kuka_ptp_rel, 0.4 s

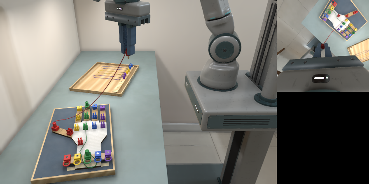R joints 16 20 67 97 -20 76 4, 420 269 380, 1 -1 -100, 77 -64 1, 11. Torso joints 573. Base. Camera 389 839 569, 1 -87 -49, -100 0 -1

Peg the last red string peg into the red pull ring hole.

PTP_REL {A1 -4.54, A2 3.16, A3 -1.86, A4 1.59, A5 -3.14, A6 -3.01, A7 1.62}
GRIP(0.3)
